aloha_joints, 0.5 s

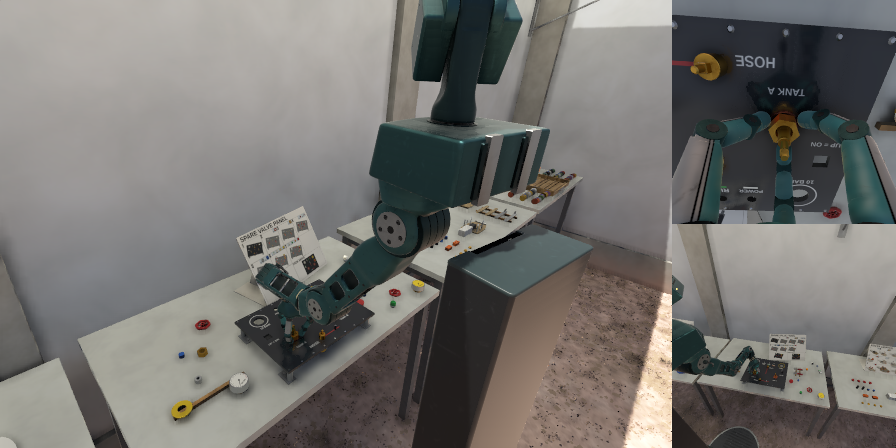R joints -8 29 56 -36 -102 -68, 508 -6 81, 0 1 -100, 29 96 0, 36, tips 0 -26 152, 23 13 152, -23 13 152. Torso joints 837. Base. Camera -294 442 899, 73 -55 -42, -59 -81 4
[-0.133, 0.504, 0.981, -0.633, -1.775, -1.181, 0.24, 0.000, -0.026, 0.152, 0.023, 0.013, 0.152, -0.023, 0.013, 0.152, 0.837, 0.000, 0.000, 0.000]

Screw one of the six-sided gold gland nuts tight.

[-0.107, 0.235, 1.410, -0.539, -1.194, -2.208, 0.26, 0.000, -0.027, 0.152, 0.024, 0.013, 0.152, -0.024, 0.014, 0.152, 0.837, 0.000, 0.000, 0.000]
